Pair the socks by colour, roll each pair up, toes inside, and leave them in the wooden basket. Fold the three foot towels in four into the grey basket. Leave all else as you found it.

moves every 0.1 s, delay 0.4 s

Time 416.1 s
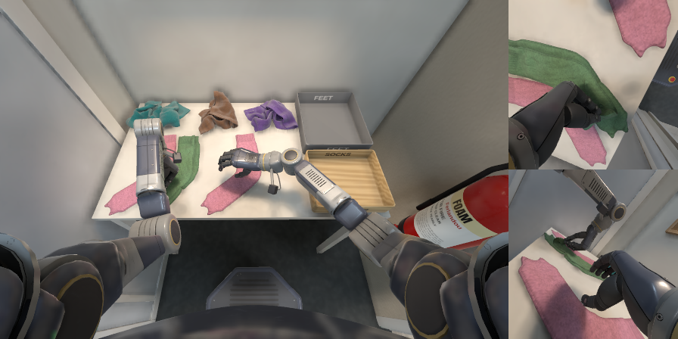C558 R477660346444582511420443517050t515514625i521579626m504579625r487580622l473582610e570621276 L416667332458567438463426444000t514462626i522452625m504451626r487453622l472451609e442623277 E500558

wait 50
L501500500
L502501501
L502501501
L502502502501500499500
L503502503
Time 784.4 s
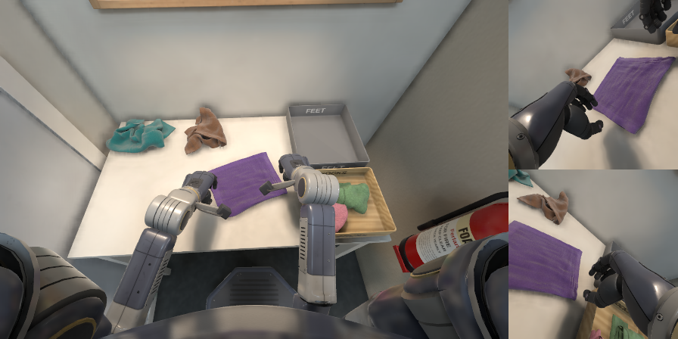C558 R522643330498599514486486598031t515524625i521570625m504570625r487570622l472572609e524624226 L464646317502599513488514402030t515476624i521430626m504431625r487430621l472428609e433626216 E500558

R478499497500498500500 L479499492500498500500 B503485489
R479500496500498501500 L480500492500498500500 B503486489
R480500496501498501500 L482500493500498500500 B503487490
R482499497500498500500 L483499493500498500500 B503488491
R484499497500498500500e491494498 L485499494 B502489492
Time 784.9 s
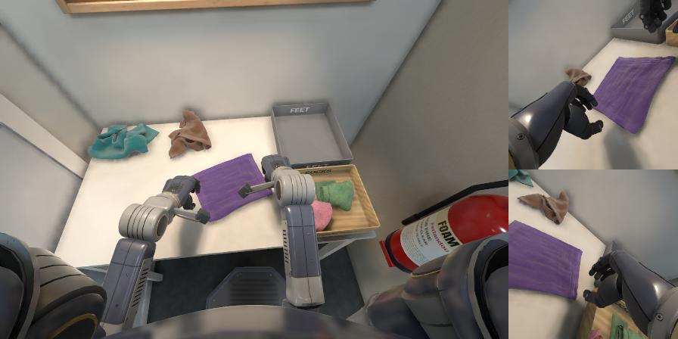C558 R509643329498599513482486597031t515524625i521570625m504570625r487570622l472572609e521623225 L451646313502599513493513401030t515476624i521430626m504431625r487430621l472428609e432622208 E500558

R487500497e493495497 L487500495500499500500 B502491492
R489500497500499500500 L490500495500498500500 B502493494
R492499498 L493500496 B501495496
R495499499 L495499498 B500497497
L497499498 B500498498
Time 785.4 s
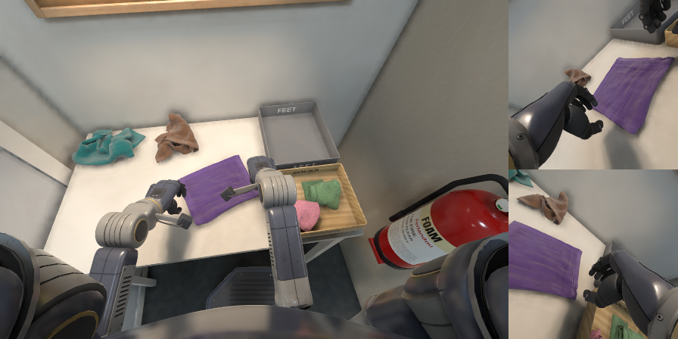C558 R499643328497599513478486597031t515524625i521570625m504570625r487570622l472572609e517620223 L442646310501599513496513401030t515476624i521430626m504431625r487430621l472428609e432619202 E500558

R499500498
R500500499
hold
hold
hold
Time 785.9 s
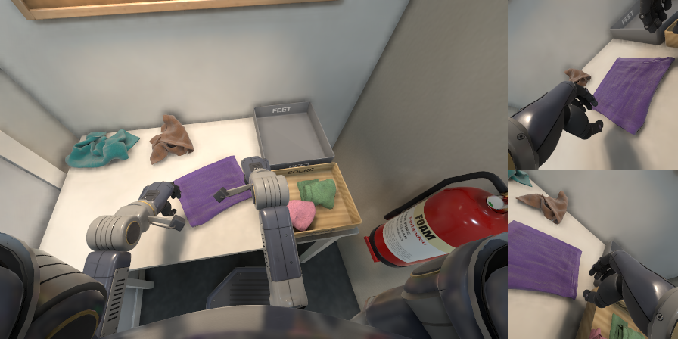C558 R496643327497599513478486597031t515524625i521570625m504570625r487570622l472572609e516619223 L439646309501599513497513401030t515476624i521430626m504431625r487430621l472428609e433617201 E500558

Le508502500
Le519505501
Le524506502
Le524505503
Le523504504
Le523504505
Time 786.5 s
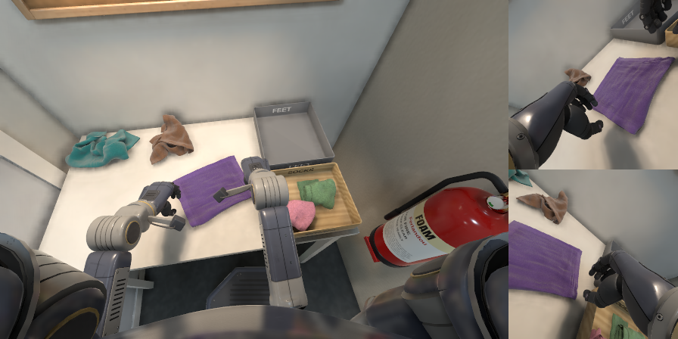C558 R495643327497599513478486597031t515524625i521570625m504570625r487570622l472572609e516619223 L439646309501599513497513401030t515476624i521430626m504431625r487430621l472428609e434618201 E500558

Le522504505
Le521503506
Le521502506
Le521502507
Le520501507
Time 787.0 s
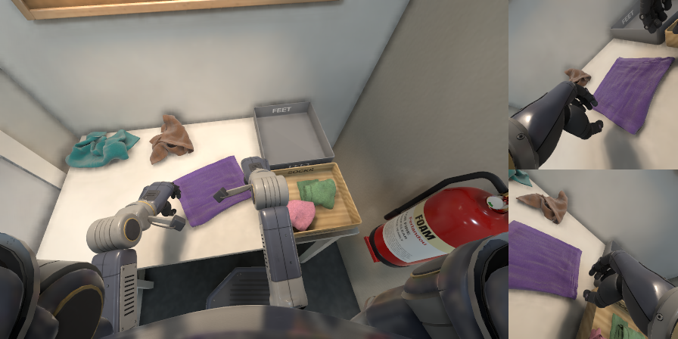C558 R495643327497599513478486597031t515524625i521570625m504570625r487570622l472572609e516619223 L439646309501599513497513401030t515476624i521430626m504431625r487430621l472428609e447620203 E500558

Le519501507
Re503502501 Le515500506
Re510507504
Re516510506
Rt500497500i500503500m500503500r500504500l500504500e517510507 Lt500504501i500496500m500496501r500496500l500495500
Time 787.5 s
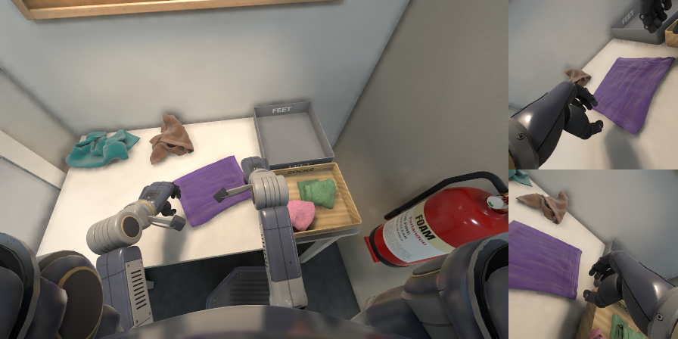C558 R495643327497599513478486597031t515524625i521570625m504570625r487570622l472572609e516619223 L439646309501599513497513401030t515476624i521430626m504431625r487430621l472428609e458621206 E500558

R498500498500501500500t500493500i500507500m500507500r500508500l500508500 L500500503500502500500t500507500i500493499m500492500r500493500l500492500
R496500498500503500500m500507500 L499500507500505500500t500506500i500494500
R493501497499505500500 L499500511499508500500
R491502496499507500500 L498500514499510501500
R490502496499508500500 L499500517499512501500
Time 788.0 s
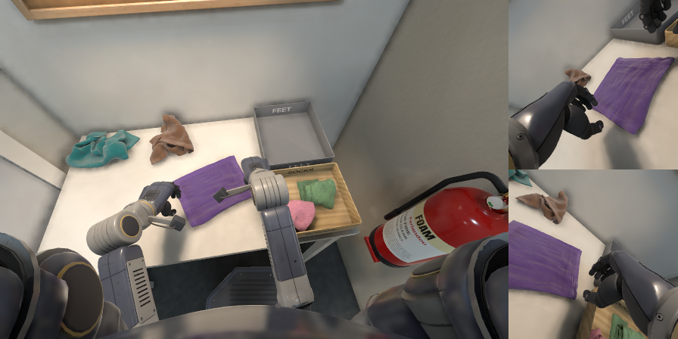C558 R495643327497599513478486597034t515522625i521571625m504571625r487572622l472574609e521623225 L439646309501599513497513401035t515478624i521428626m504429626r487428621l472426609e462622208 E500558

R489502496499508500500 L500500518499513500500
R490502496499508500500 L501500518499514500500
R490503496498508500500 L502500518499514501500
R490503496498508500500e492495500 L502500517499513501500
R490503496499508500500e496498501 L502501516499513501500
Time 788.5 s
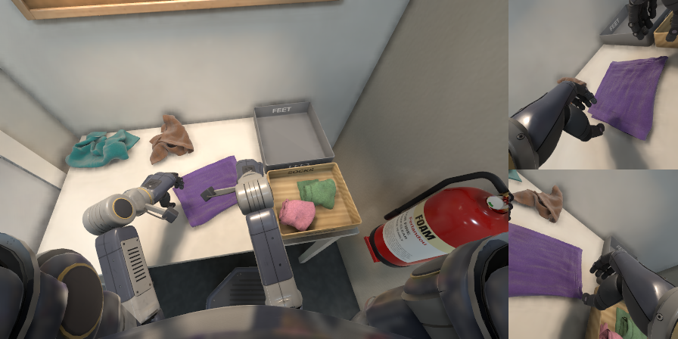C558 R491644326498599512488488599045t515517625i521577625m504577625r487578622l472579609e517620223 L438647316502599511481512402044t515483624i521423626m504423625r487423621l472421609e457627219 E500558

R491504496499508500500e494496500 L503501516499513500500
R491504496499508500500 L503501515499513500500
R491504496499508500500 L504501514500514501500
R490504496499508500500 L504502514500514501500
R491504497499509500500 L505502513499513501500
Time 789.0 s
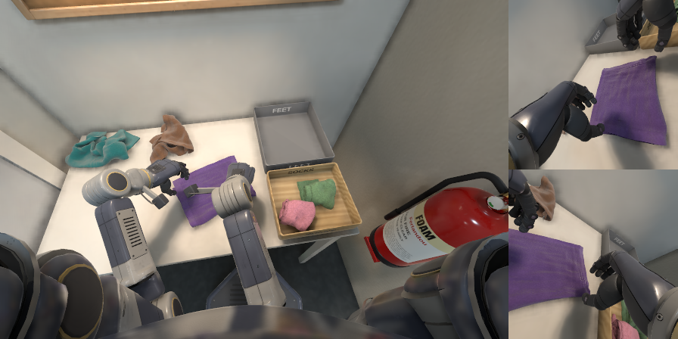C558 R485646324500600509505491599045t515517625i521577625m504577625r487578622l472579609e512616221 L439647326504600508454509412044t515483624i521423626m504423625r487423621l472421609e450631236 E500558

R491504497499509501500 L505502512499513501500
R491505497499508501500 L506503512500513501500
R492505497499508500500 L507504512500513500500
R492506497499508500500 L508505511500513500500
R491506498499508501500e496499508 L508505511500513501500
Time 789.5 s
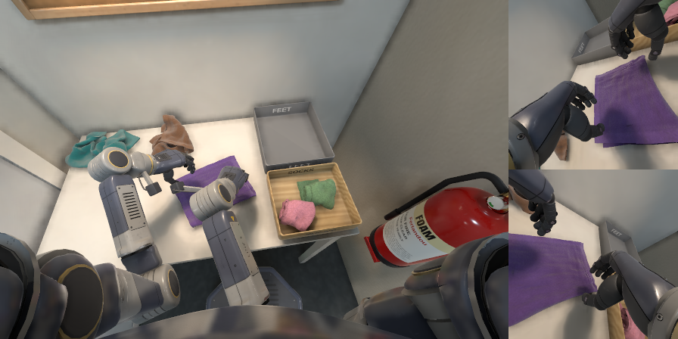C558 R480649322502600507521493597045t515517625i521577625m504577625r487578622l472579609e506612222 L441649334504600505433507426044t515483624i521423626m504423625r487423621l472421609e445631250 E500558

R492507498500508501500 L510506511500513501500
R493508497500508500500 L511507511500513501500
R492508497499508500500 L512508510500514501500
R492507498499508500500 L512508510500513501500
R493507498499508501500 L512508509499512501500
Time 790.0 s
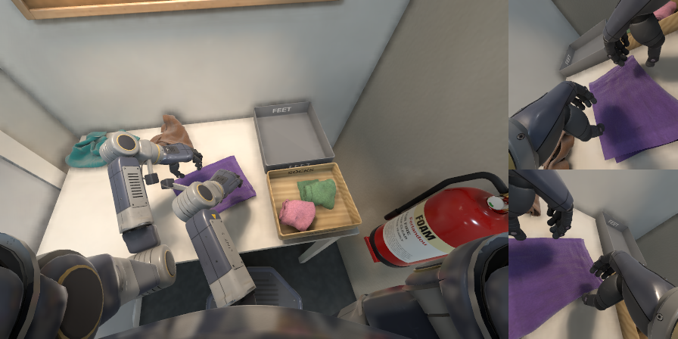C558 R474652321501600505536495593045t515517625i521577625m504577625r487578622l472579609e502609224 L444652341504600503416506446044t515483624i521423626m504423625r487423621l472421609e441629260 E500558

R494507498500508501500 L512508507500512500500
R495505498500506500500 L511506505500510500500
R497504498500504500500 L508504504500506501500
L504502502500503500500
R500500499
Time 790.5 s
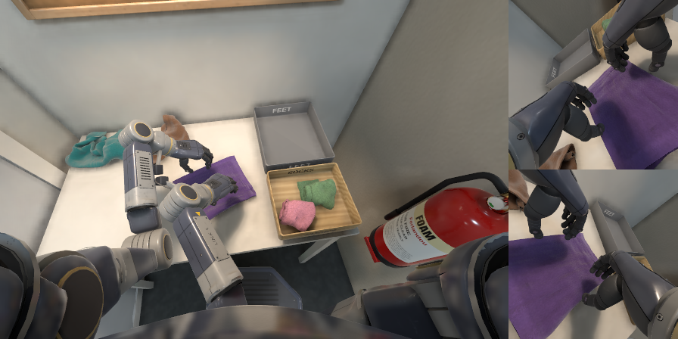C558 R470657320502600503549496587045t515517625i521577625m504577625r487578622l472579609e499607228 L450656347503600501406504466044t515483624i521423626m504423625r487423621l472421609e439626270 E500558

hold
hold
hold
hold
L502499499
R502500499
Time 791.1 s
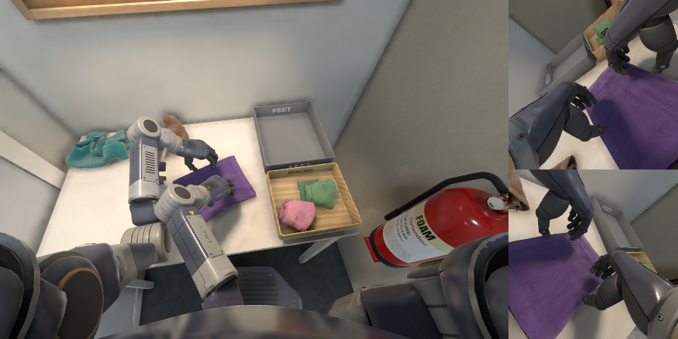C558 R468659320502600503555496584045t515517625i521577625m504577625r487578622l472579609e497606230 L453659349504600500403504476044t515483624i521423626m504423625r487423621l472421609e438624273 E500558

hold
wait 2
R504495499500499500500
R507489499501497500500
R510484498502495499500
R512480498502493499500
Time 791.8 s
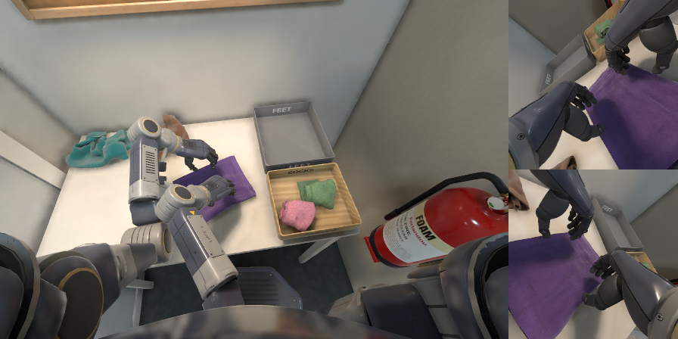C558 R468659320502600503555496584045t515517625i521577625m504577625r487578622l472579609e497606229 L453659349504600500403504476044t515483624i521423626m504423625r487423621l472421609e438624273 E500558

R514477498502492499500
R515476499503492498500
R515475499503492498500
R515475499503492499500e511509496
R514477499502492499500e515514500
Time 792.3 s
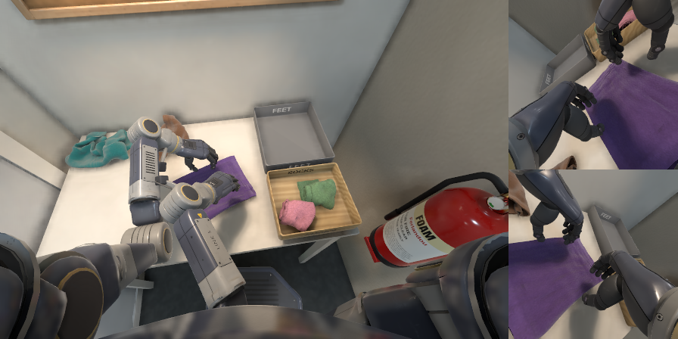C558 R473651320502600506547494588045t515517625i521577625m504577625r487578622l472579609e499607226 L453659349504600500403504476044t515483624i521423626m504423625r487423621l472421609e438624273 E500558

R513479499502493499500e512511501
R511483499502495499500e508507501
R508488499501496499500e506506502
R504493499
hold
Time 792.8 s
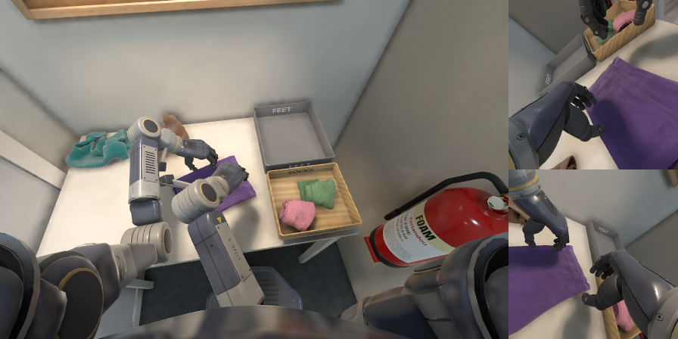C558 R480639320504599511534488593045t515517625i521577625m504577625r487578622l472579609e505611222 L453659349504600500403504476044t515483624i521423626m504423625r487423621l472421609e438624273 E500558

R501499499
R501500499501500500500
hold
hold
hold
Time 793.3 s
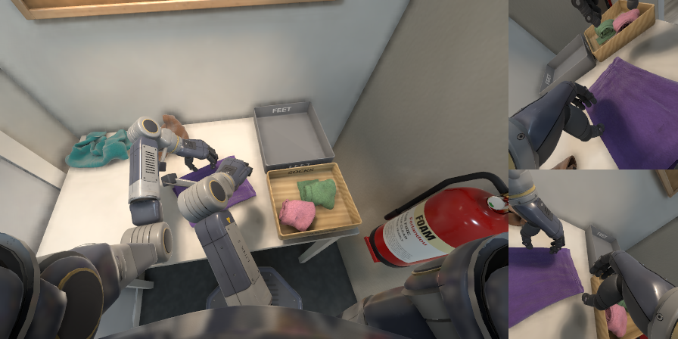C558 R483634320504599513528487595045t515517625i521577625m504577625r487578622l472579609e508614222 L453659349504600500403504476044t515483624i521423626m504423625r487423621l472421609e438624273 E500558

R503500499
R506501500501500499500
R511502502502500496500
R516502504503500493500
R521503506504499491500
R526504508505499490500
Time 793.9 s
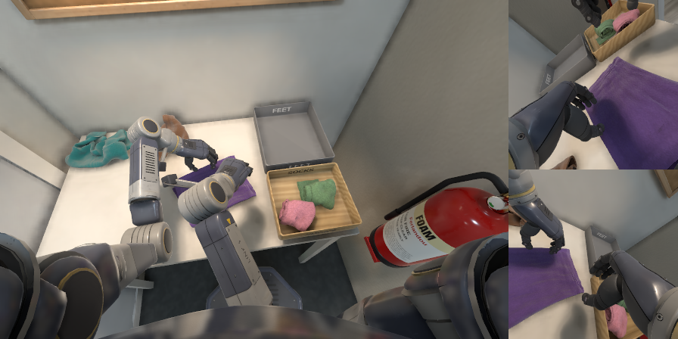C558 R483634320504599514528486595045t515517625i521577625m504577625r487578622l472579609e508614222 L453659349504600500403504476044t515483624i521423626m504423625r487423621l472421609e438624273 E500558

R531503509506499488500
R533502508506499487500
R533504506506499486500
R531509501505498488500
R523514495501497492500
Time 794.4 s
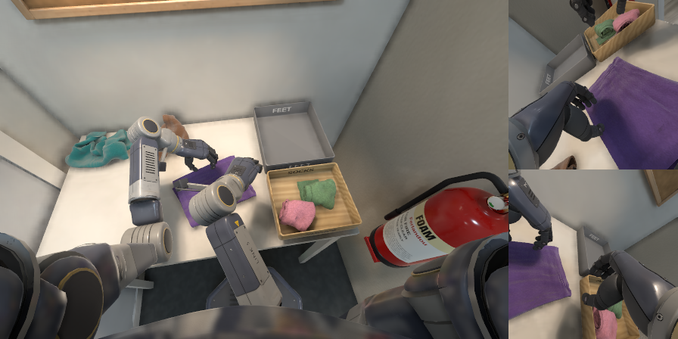C558 R493635324517596520524476594045t515517625i521577625m504577625r487578622l472579609e514618223 L453659349504600500403504476044t515483624i521423626m504423625r487423621l472421609e438624273 E500558

R515517490499497497500
R510517488498498500500
R508515489497498501500
R507513492498498502500
R506509496499498502500e525505509
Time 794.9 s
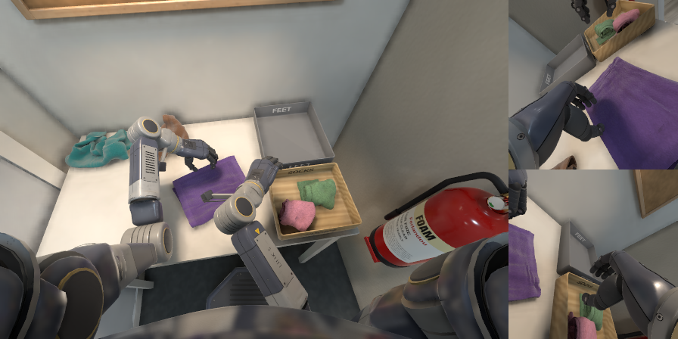C558 R510639326537588529514464592045t515517625i521577625m504577625r487578622l472579609e530626224 L453659349504600500403504476044t515483624i521423626m504423625r487423621l472421609e438624273 E500558

R504504499500498503500e524505515
R501499503500497504500e522504519
R498497505501498504500e520503523
R497497505501500504500e517503527
R495499505499501504500e513502530
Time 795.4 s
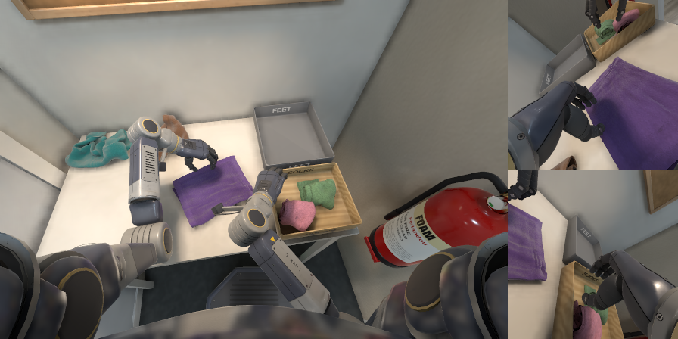C558 R514647322534590528511467594045t515517625i521577625m504577625r487578622l472579609e546630227 L453659349504600500403504476044t515483624i521423626m504423625r487423621l472421609e438624273 E500558

R494500506498502504500e508500533
R492500506498504504500e503499534
R489498506498505504500e498498534
R484494505498504504500e492497533
R481492503497504505500e488496530
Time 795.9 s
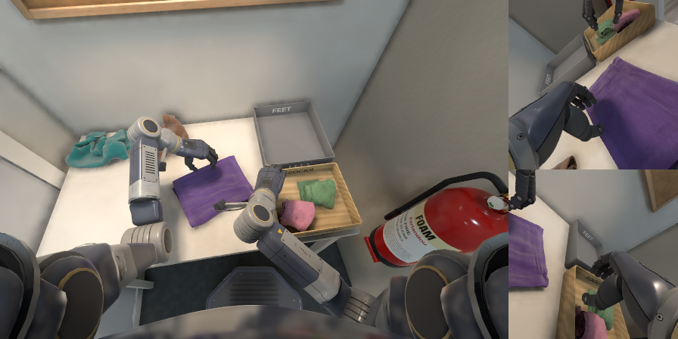C558 R512647325527592529511467594045t515517625i521577625m504577625r487578622l472579609e556632240 L453659349504600500403504476044t515483624i521423626m504423625r487423621l472421609e438624273 E500558

R479491500497504506500e485495527
R477490498497504506500e483494523
R476489496497503506500e481493520
R476488494497503506500e481493517
R477489493497502506500e481494514
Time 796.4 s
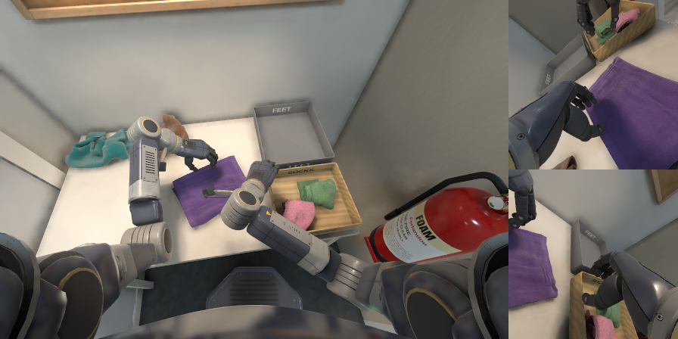C558 R504645328521595523521472594045t515517625i521577625m504577625r487578622l472579609e554630257 L453658349504600500403504476044t515483624i521423626m504423625r487423621l472421609e438624273 E500558

R478490492496502506500e482494511
R481490491496502505500e483494509
R483491491497501504500e485495507
R486493492498500503500e488496504
R490494493498500503500
